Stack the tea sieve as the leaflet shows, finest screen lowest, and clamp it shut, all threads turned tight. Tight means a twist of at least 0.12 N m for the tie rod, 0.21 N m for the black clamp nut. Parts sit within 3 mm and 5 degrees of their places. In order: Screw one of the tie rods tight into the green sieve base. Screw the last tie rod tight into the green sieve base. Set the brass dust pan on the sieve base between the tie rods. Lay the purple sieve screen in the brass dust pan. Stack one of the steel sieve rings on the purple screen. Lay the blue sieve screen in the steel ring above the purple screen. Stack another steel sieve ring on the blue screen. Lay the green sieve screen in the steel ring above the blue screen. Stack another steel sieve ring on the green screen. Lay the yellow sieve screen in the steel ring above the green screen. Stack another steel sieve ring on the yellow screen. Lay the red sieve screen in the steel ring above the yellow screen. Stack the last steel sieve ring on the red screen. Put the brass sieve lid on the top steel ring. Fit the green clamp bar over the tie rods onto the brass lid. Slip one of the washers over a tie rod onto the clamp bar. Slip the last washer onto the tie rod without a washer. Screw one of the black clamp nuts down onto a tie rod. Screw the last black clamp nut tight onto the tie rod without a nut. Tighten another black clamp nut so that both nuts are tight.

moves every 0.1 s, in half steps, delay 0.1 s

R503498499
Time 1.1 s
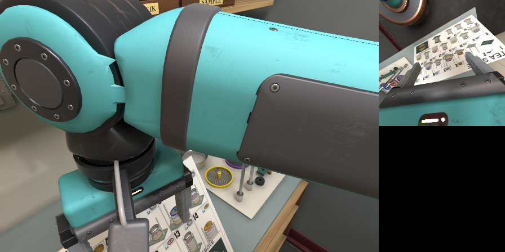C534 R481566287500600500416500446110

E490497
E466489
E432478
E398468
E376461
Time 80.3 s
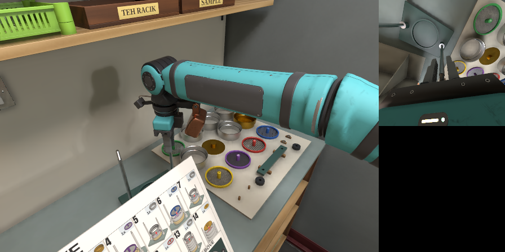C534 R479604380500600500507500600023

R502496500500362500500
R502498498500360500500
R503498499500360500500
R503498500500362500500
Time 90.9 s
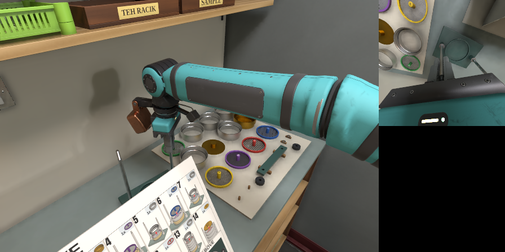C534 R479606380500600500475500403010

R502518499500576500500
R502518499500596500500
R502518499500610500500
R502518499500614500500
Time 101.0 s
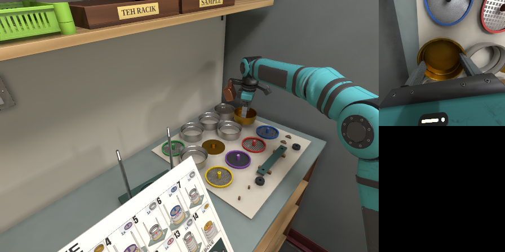C534 R560631474498600501462500408082

R467448466506488515500
R460452458507488517500
R449452449506486517500
R438452437505486521500
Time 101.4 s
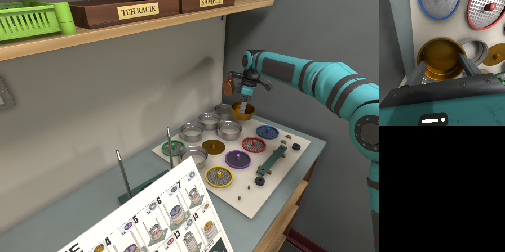C534 R554623468488599504468500405082

R421444419506482523500
R406438403506478527500
R395428390508476529500
R390426385506476532500
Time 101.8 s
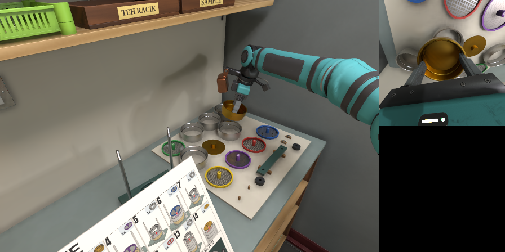C534 R541614455474596506479500402082

R389422384504478530500
R390422384503478530500
R388418386502478528500
R388418385501478528500
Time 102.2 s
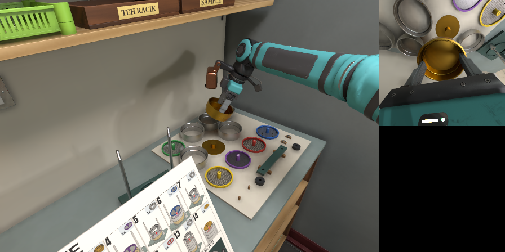C534 R522601436457590504492501400082

R388414387500480528500
R388414390499482526500
R385416393498484524500
R382420394498486522500
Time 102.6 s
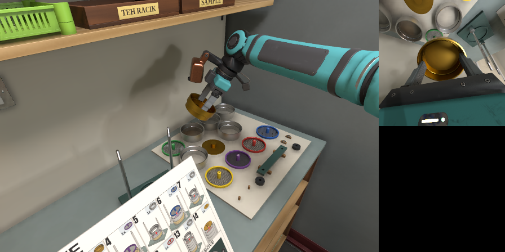C534 R503587417444583499503501400082

R382428399497490520500
R386436403499492518500
R398450416499496514500
R410466426499498512500
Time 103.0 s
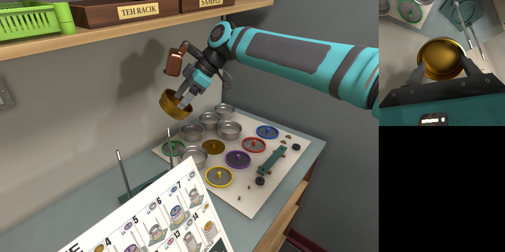C534 R483576400436576495509501400082

R422480435
R430492435
R436504434500500498500
R444518434501500492500
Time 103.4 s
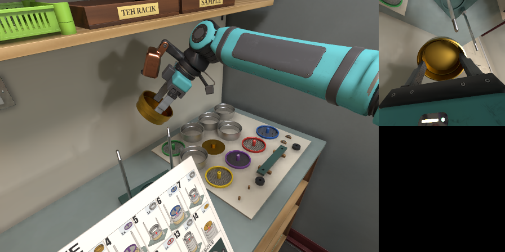C534 R469573389433574494509500400082

R454536437501500486500
R465554443502500480500
R477578448503502472500
R484600452501508464500
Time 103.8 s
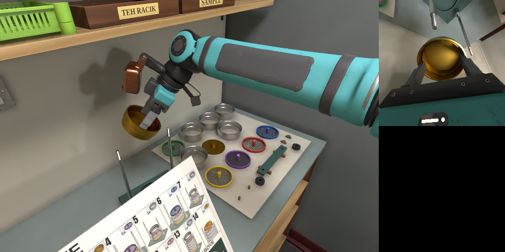C534 R461580379440580495509501400082

R491624461502516454500
R498644470500526446500
R507652478497536440500
R514648482495542442500
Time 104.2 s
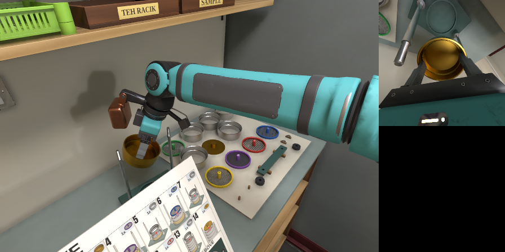C534 R459603372464593500499500400082

R521632483494544448500
R526612481493544458500
R525584481495538470500
R520554483495528481500
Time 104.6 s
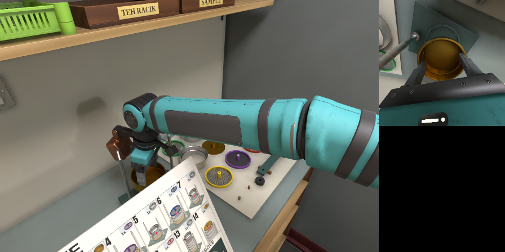C534 R462626369494600502473500404082

R512528490497516490500
R507510495
hold
hold
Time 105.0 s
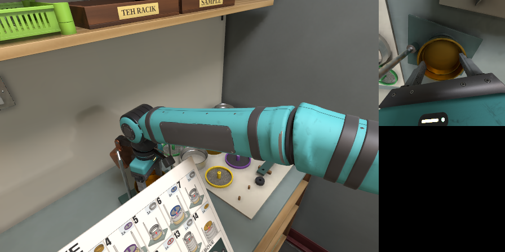C534 R464631368500600500463500407082

hold
hold
hold
R502494499
hold
hold
hold
R502496499
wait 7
R504508499
R504518500
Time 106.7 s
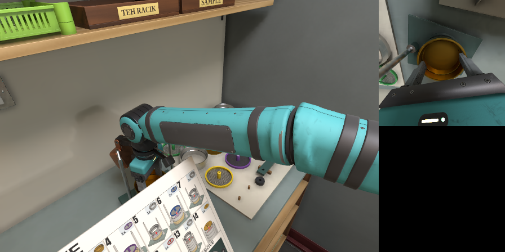C534 R464631368500600500464500407082

R504528500
R504530500
R504520499
hold
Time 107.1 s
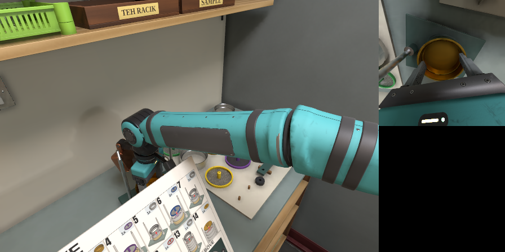C534 R464635368500600500464500407082

R502498499
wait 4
R503500501
hold
hold
hold
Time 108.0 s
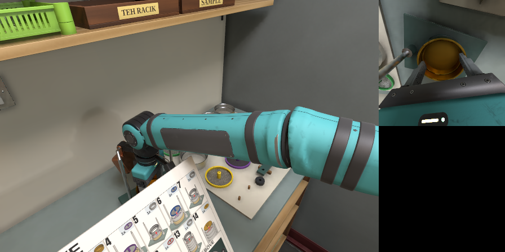C534 R464637368500600500464500407082

R502500499
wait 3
R502500499502500499460
R502500499502500499490
R502496499502500499490
R503478501500500500460
